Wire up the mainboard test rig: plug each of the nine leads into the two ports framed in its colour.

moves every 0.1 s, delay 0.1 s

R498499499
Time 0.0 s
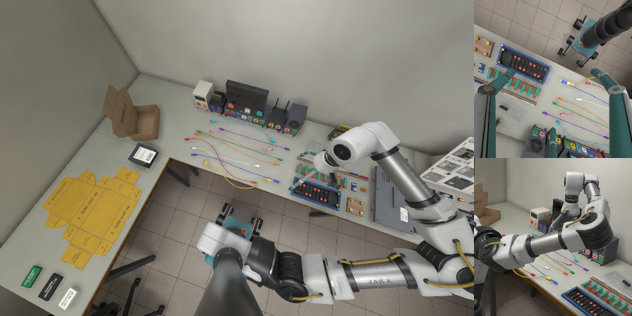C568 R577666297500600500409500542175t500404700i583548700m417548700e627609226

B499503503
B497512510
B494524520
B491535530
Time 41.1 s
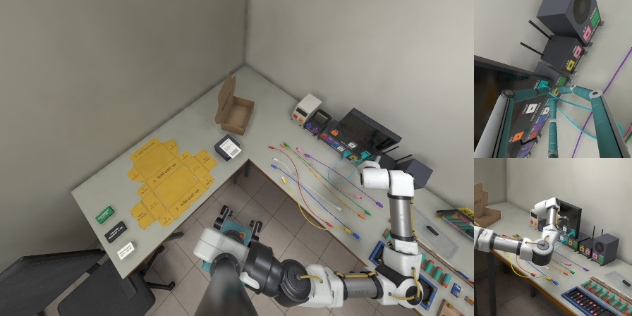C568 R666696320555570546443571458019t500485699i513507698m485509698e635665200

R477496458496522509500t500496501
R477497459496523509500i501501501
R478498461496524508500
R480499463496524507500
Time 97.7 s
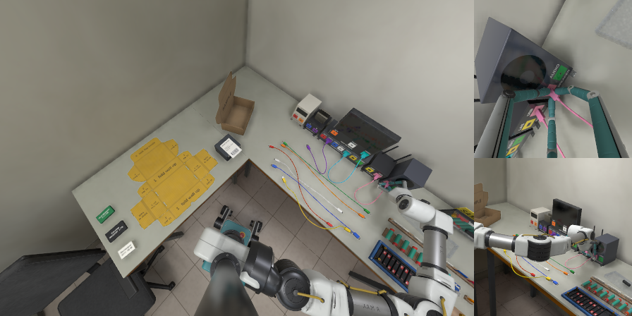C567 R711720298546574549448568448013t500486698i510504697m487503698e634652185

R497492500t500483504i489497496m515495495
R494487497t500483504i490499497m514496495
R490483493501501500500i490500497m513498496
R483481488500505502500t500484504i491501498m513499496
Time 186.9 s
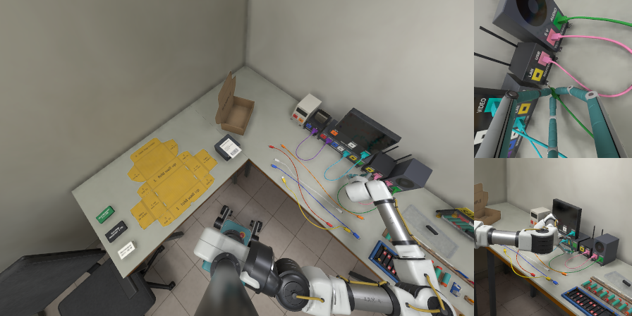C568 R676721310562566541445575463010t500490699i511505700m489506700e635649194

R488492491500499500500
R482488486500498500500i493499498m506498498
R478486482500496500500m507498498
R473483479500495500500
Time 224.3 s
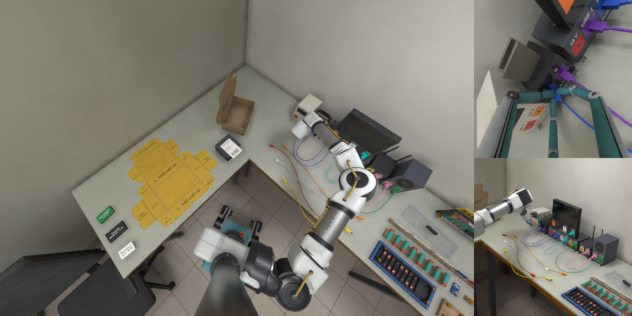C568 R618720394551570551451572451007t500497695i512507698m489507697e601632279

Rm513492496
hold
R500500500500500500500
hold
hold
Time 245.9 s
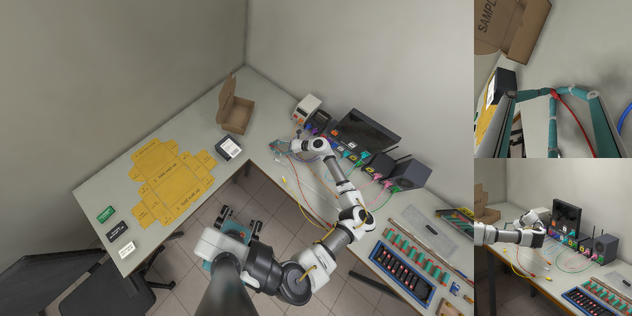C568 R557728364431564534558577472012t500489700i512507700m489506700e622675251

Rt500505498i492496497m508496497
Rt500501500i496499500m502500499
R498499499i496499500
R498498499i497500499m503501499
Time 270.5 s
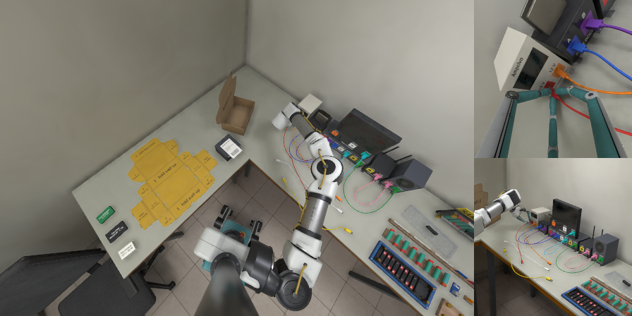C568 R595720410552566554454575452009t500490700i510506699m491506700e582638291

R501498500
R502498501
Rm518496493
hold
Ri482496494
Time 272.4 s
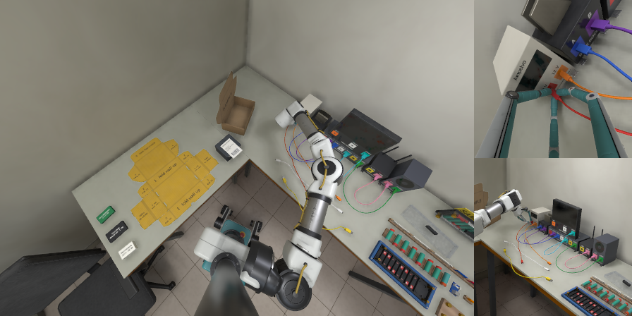C568 R598720412549569553453572450011t500490700i509509700m490508700e584640292

R507499503i481486492m520488492
R507499503i481488492m520490492
R508498503
R509497503
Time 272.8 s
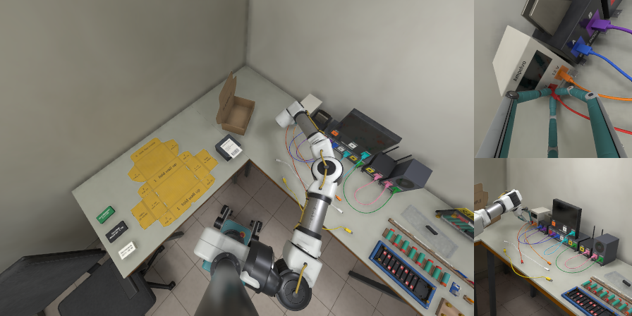C568 R598720412549569553453573450009t500490700i509506699m490505699e584640292

R510497504i481488493m521490493
hold
Ri481487493
Rm522488492
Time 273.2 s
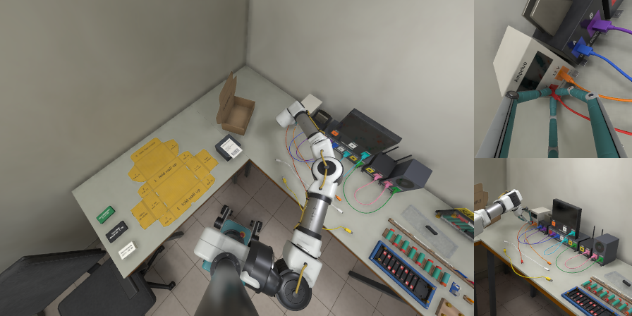C568 R599719413549569553453572449010t500490700i509508699m490507700e584640292

Ri481485492
Rm522487491
R508498503t500497500i484486493m520488492
R506498502t500493500i487488493m516490492
R504499501i488488493m515491492
R502498500i489489494m514492493
R500498499t500495501i490490495m513493494
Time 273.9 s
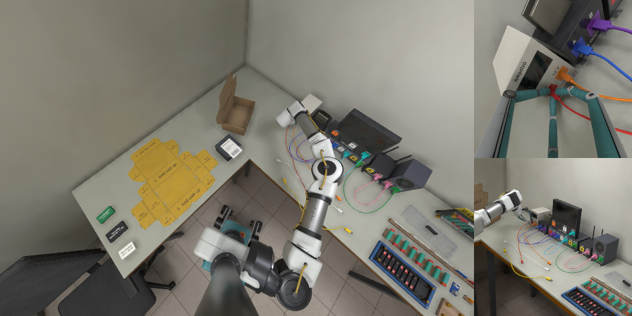C568 R598720412549569553453572450011t500486699i509506698m490505698e584640291

R499497499i491491495
R498496498t500496501i492492496m512495495
R496491495i493494496m511496496
R494486490t500497501i493495497m510498497
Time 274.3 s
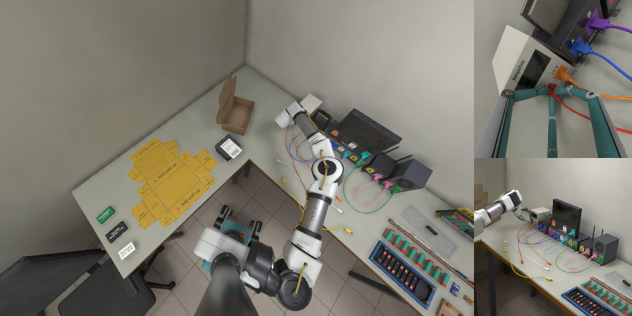C568 R597720411549569553453573450013t500483699i510503698m490503698e584639291

R490483482i494496497m509499497
R486483474500501500500t500503500i497500500m506500499
R484486465499502501500t500504499m504500499
R484493461498503502500t500509497i496501500m504497499e512479488
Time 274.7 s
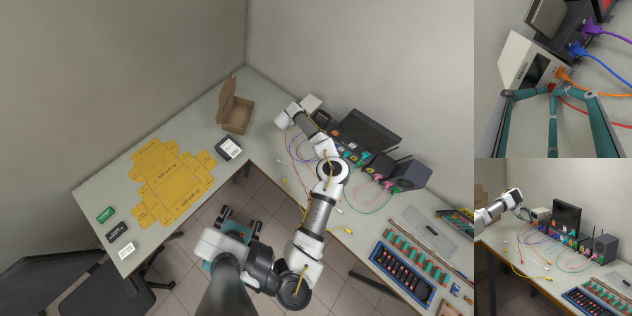C568 R594715406550568554453573451007t500483700i506502697m494504697e587632288

R483496455498505503500t500511496i491496497m509494497e512478487
R481496449498506504500t500503501i500501502m499500502
R480497443497507504500i500501502m500501502
R479498439497508505500t500501502i498501502m501500502
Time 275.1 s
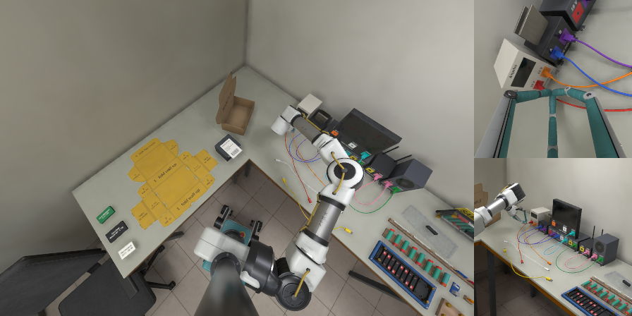C568 R589715391550571550448571452002t500490699i506502699m494503699e592624283

R479499435496510505500t500504500i496499500m503498500
R481499432496511506500t500505500m504498500e514483483
R487500431496512506500t500505500
R494501430496513506500t500503499i495498498m505498498
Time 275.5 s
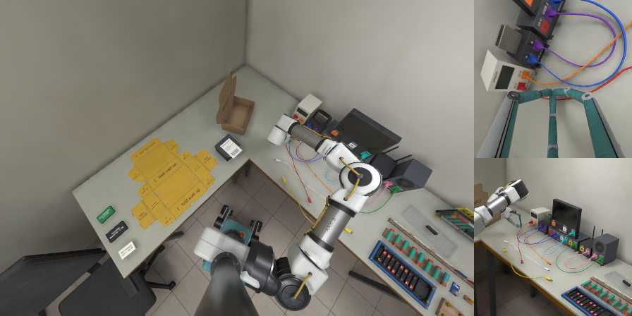C568 R582715370550575542439566456000t500493700i505503700m495503700e597618277

R503503430496513505500t500505498i492495497m508496497
R511505430495513505500t500505498m508495497e526492472
R516506431495513505500
R518506433496512504500
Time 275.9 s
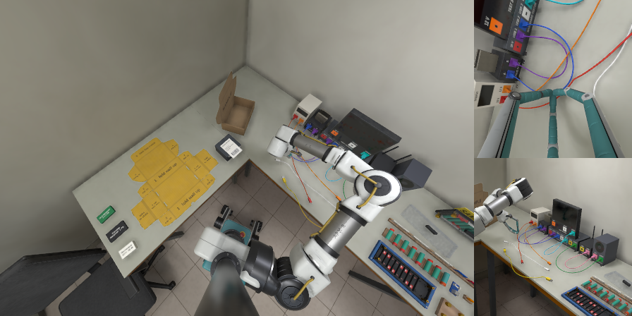C568 R584717346551580532429560463000t500494700i505502700m495502700e605615268

R517505437496512503500i492496497
R516505440497511503500
R513505444497509502500
R510505448497508502500e519501474
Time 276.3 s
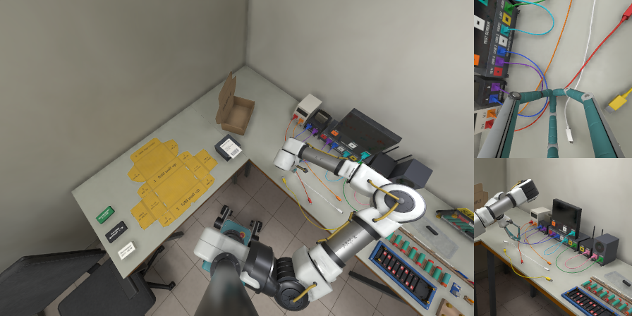C568 R589719325551583523422556470000t500494700i505502700m495502700e613614257

R506505453497507501500m507496497e515501479
R504505457498506501500i493496497e512500481
R502504462498504501500
R500504467499503501500
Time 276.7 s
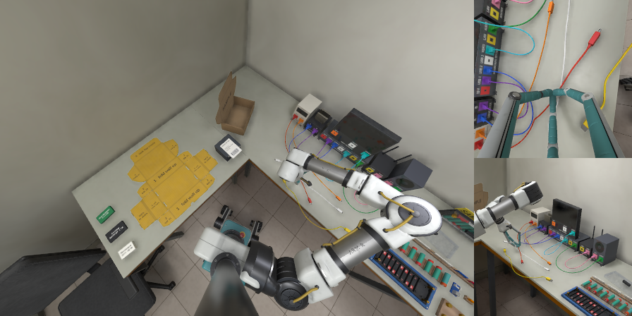C568 R592721309551584517419554475000t500494700i505502700m495502700e617614251

R499503472499503500500
R498503477e511508489
R498501485e509509492
R499500492
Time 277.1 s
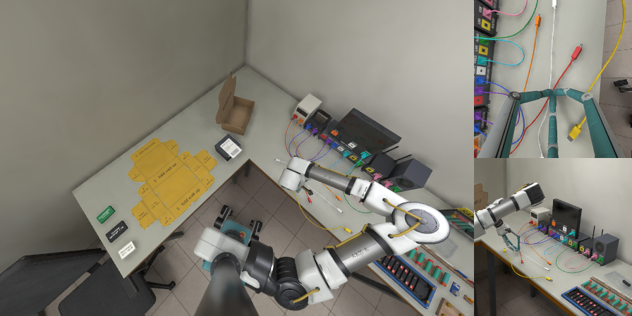C568 R592723300551585515419553477000t500494700i505502700m495502700e620616248

hold
Rm506496497
hold
Rt500505498
R501500500
R505503501
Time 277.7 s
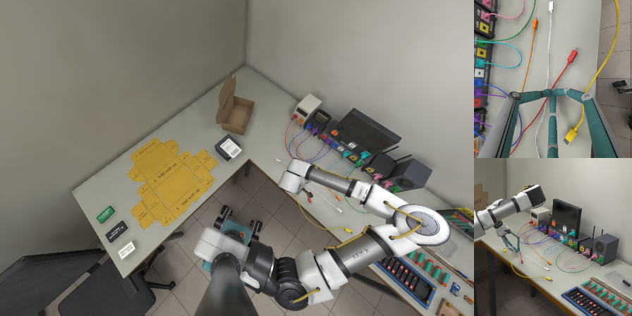C568 R592723299551585515419553477000t500494700i505502700m495502700e620617248

R509506502
R512508503i494496497e511513490
R512509503e512517490
R510510502e512519491
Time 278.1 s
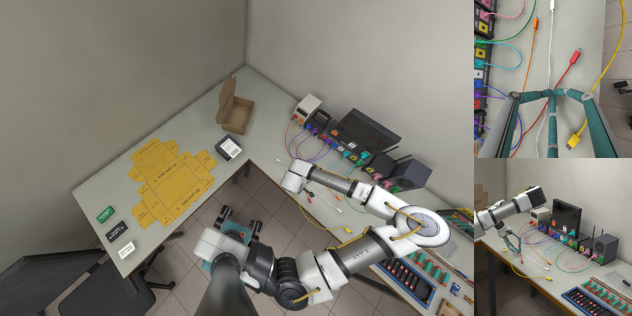C568 R595725300551585515419553477000t500494700i505502700m495502700e622620246

R507509502500500500500e509518495
R503509501e506513497
R497506499t500506497i491495496m508495496
R490504496t500510496i486492494m514492494
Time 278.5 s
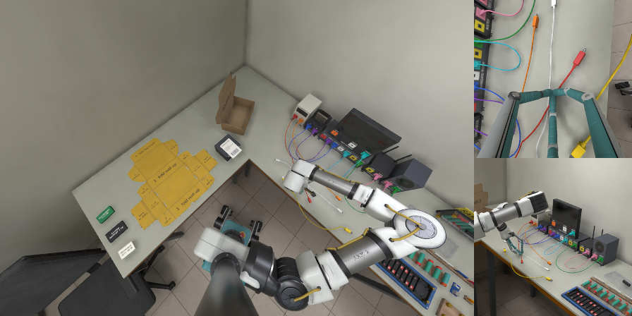C568 R598728301551585515418553477000t500494700i505502700m495502700e624624245

R481502492t500512495i484492493m515492493
R474501489
R469501487i485493494m515494494
R468501487t500513496i484493494m516494494
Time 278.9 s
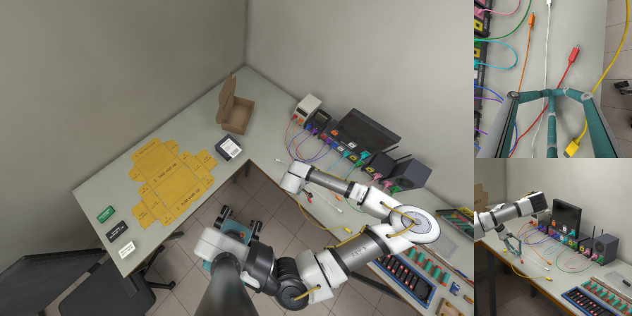C568 R592729299551585515419553477000t500493699i504500699m496500699e622625250

R473497489t500512496i487494495m514495495
R482491493t500505498i495500497m505500497e494493507
R490481496t500497499i505505499m496505499
R496470498t500493500i508505500m493506500
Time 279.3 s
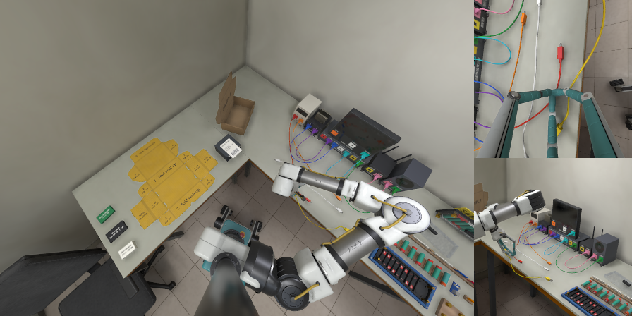C568 R585728296551585515419553477000t500493699i505502699m495502699e619623254

R498470499i507504501
hold
R498490500
Rm499500500
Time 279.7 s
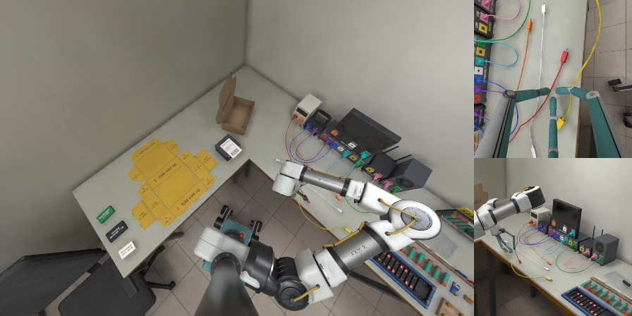C568 R585720296551585515418553477014t500486699i512507699m489507699e620619251

hold
hold
R502494497499506501500t500497500i502502500m497501500
R504489496498513502500
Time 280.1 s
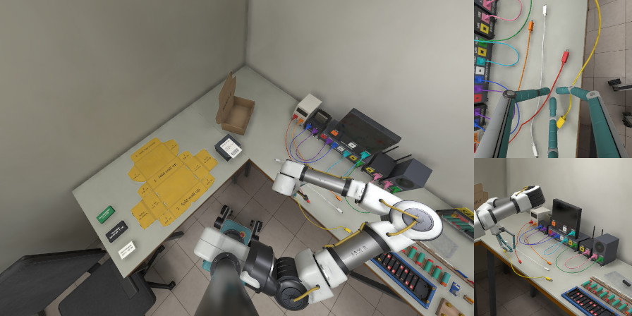C568 R585719295551585514418553477016t500485699i513507700m487507699e620619250

R506486495498519502500i502501500
R506486495498522501500e500497498
R507487495498524500500
R507489495497524499500
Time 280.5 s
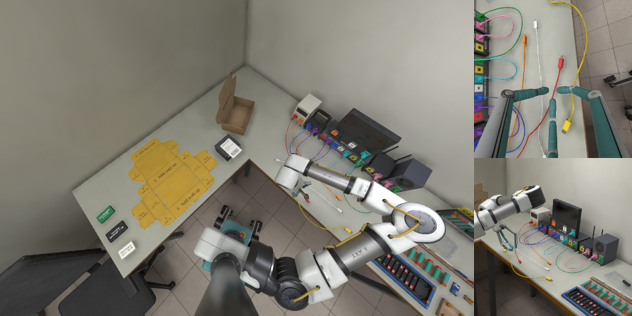C568 R587715293551586500414551496021t500483699i514508700m485508699e619618250

R507492495497524498500
R508495494497524498500
R508498494497524496500
R508501494497524495500
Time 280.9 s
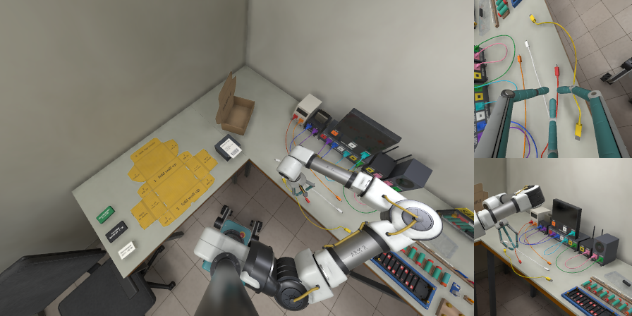C568 R590713290550585483417553518021t500483699i514508700m485508699e619619252

R507504494497523494500
R507506495498523493500
R506508495498523493500e495509514
R507510495497523492500e493508515
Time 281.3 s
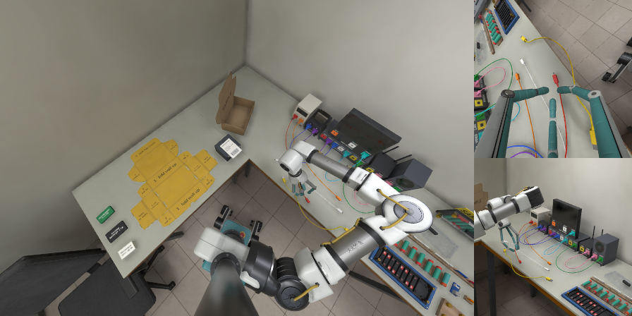C568 R593715287549580467428559537021t500483699i514508700m485508699e617621256

R506512496497522491500e494511515
R506515495497521490500e493514517
R506516495498517491500e490505516
R506516495498512493500e482485517
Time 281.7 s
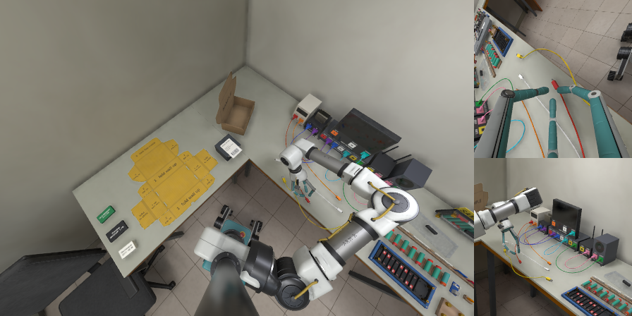C568 R595719285547574452445567550021t500483699i514508700m485508699e614625262

R504510496499507496500e483480511
Re488483506
hold
hold
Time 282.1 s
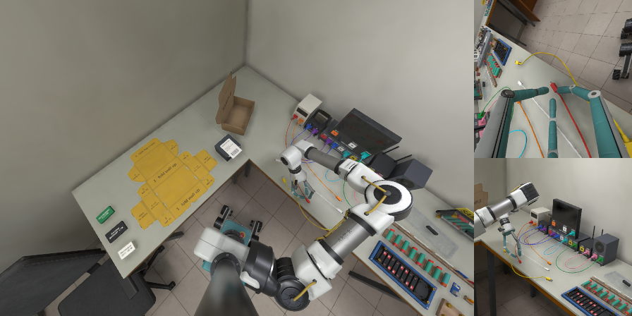C568 R596722284547572449451569553021t500483699i514508700m485508699e610619264

hold
hold
R503500494500501499500e502499497
R507503488500502499500e502493494
R509507486501503499500e498490496
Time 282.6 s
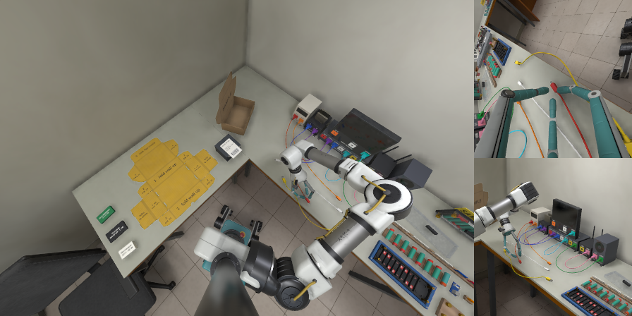C568 R597722283547572449451570553021t500483699i514508700m485508699e610618264

R508511489e495488499
R504512493e492491504
R502512497500501500500e491497508
R500509498
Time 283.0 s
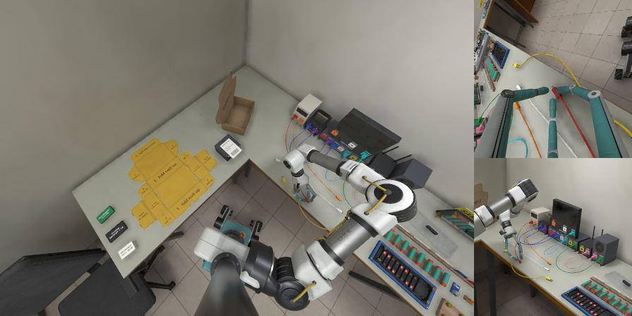C568 R600726279546572448453569554021t500483699i514508700m485508699e607614265

R499505499t500502500i497499500m503499500
Rt500504500i495497500m504498500
R499501500t500504500m504498500
Rt500504500i497498500m504498500
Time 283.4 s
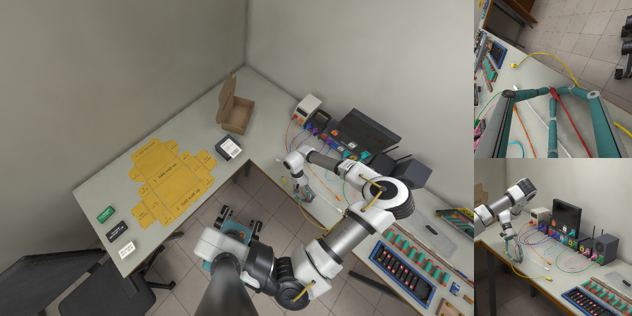C568 R600728279546572448453570555014t500486699i511506700m488507700e606615266

Rt500502499i495497498m505498498
Rt500505498i490495496m510495496
Rt500507497i486493494m513494494
R499497499
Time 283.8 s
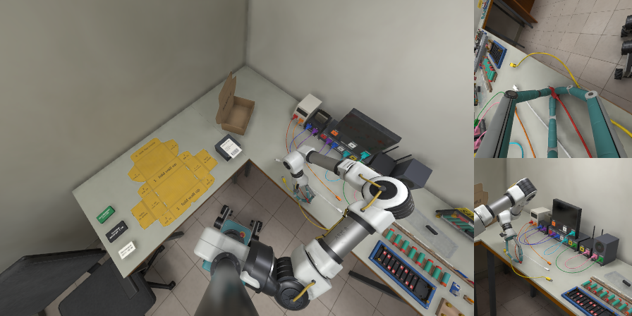C568 R600729279546572448453569555008t500491698i510503699m490504699e606615266

R498496499
R498493499i486496495
R498491499e505501495
R499488499e507502493
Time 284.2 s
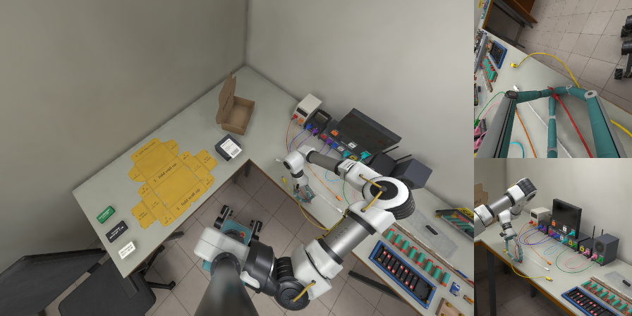C568 R600727279546572448453569555006t500492697i510502699m490503698e607614265

R499486500e508502492
R499483500e507498491
R498481500i486497495e509501490
R499485499
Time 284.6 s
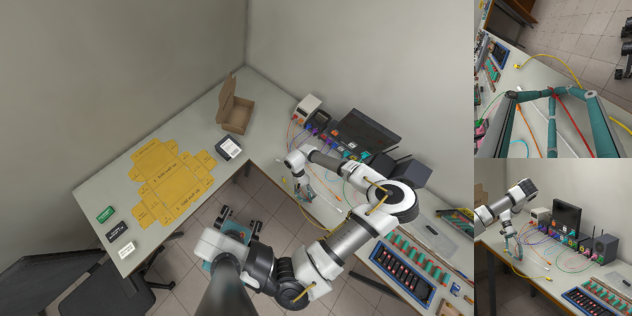C568 R600723279546572448453569555006t500493697i510502699m490503698e609614262

R499492499
Rm513496496
hold
hold
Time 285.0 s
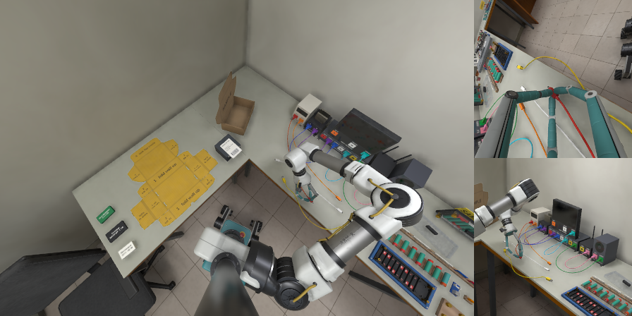C568 R600720279546572448453569555006t500493697i510503699m490503698e610614261

R502493503
R506487507
R510480512501498501500
R513476515501496502500i485497495
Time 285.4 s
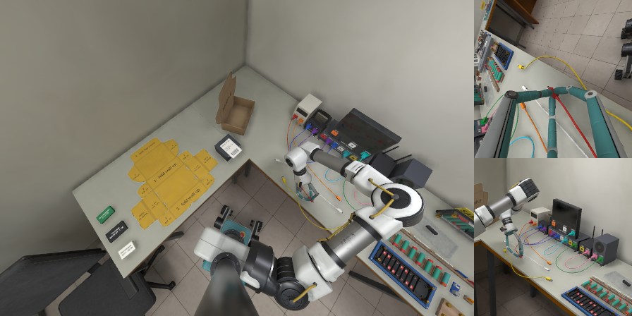C568 R601718281546572448453569555006t500493697i510503699m490503699e610613260

R516472518502492504500
R518468521502488506500
R519466525503483508500
R520466527504480509500m514497495
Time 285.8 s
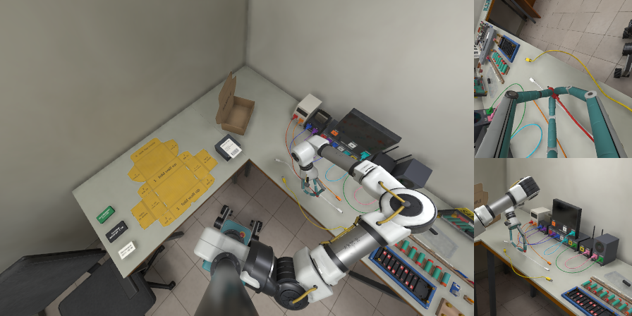C568 R607710287546576454444566551006t500493697i510503699m490504699e612608253

R519469528504478509500t500503499
R518472529504477508500e516502475
R516476529504476507500
R515479529504476506500
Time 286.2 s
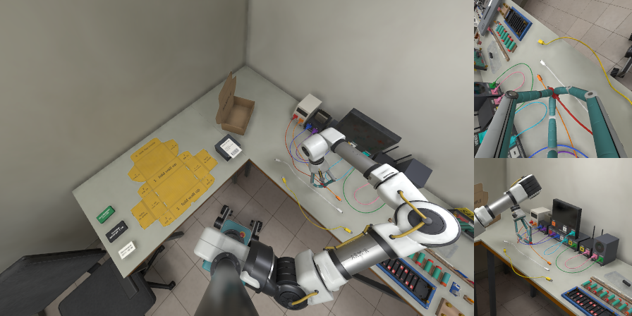C568 R613701298548582469427557538006t500493697i510503699m490504699e616607246

R514482529504475505500
R513484529504475504500
R512488530505475503500e513511485
R512490530505475502500i485497494e513515488
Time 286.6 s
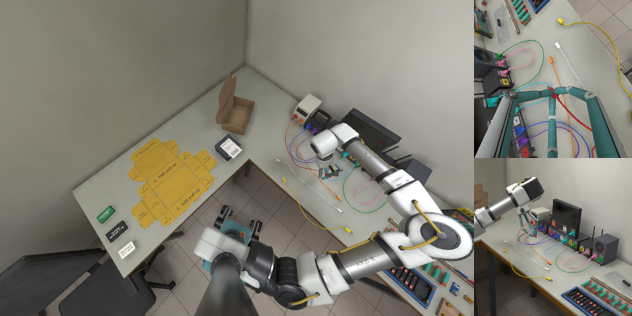C568 R619695309549586486415550517006t500493697i510503699m490504699e619607240

R510493531504475501500
R509495531504474500500
R507498532504474498500i485498495
R506502532505475497500
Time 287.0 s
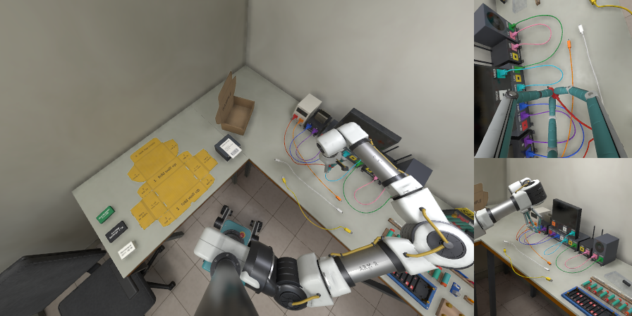C568 R622693320548587504413549495006t500493697i510503699m490504699e622611237

R505507532505475496500
R504511532505475495500
R502515531504475494500
R501518531504476493500
